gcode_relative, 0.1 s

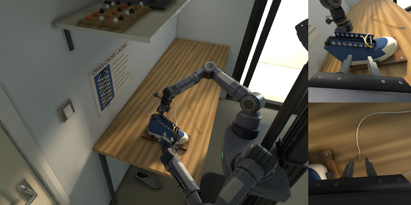R 608 -188 40, 25 -2 -97, -27 -96 -5, 30. L 500 52 117, 22 -88 -42, -83 6 -56, 42. Base. Camera 363 818 1047, 21 -73 -65, -96 -28 0

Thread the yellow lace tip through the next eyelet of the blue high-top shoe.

T1 G91 G1 X-4.8 Y0.6 Z11.4 A0.2 B0.4 C-0.5 S29.8
